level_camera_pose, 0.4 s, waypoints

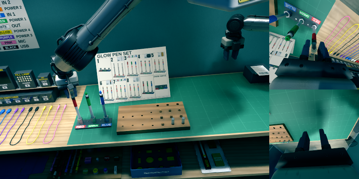R 448 521 1004, 0 100 0, 100 0 9, 32. L -361 564 840, 0 100 0, -97 0 -26, 26. Base. Camera 770, -5 56 83, 100 9 0
R612630501500600500600500509032 L410641460500600500403500474026 B500500500

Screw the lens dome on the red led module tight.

L410641460500600500404500474012
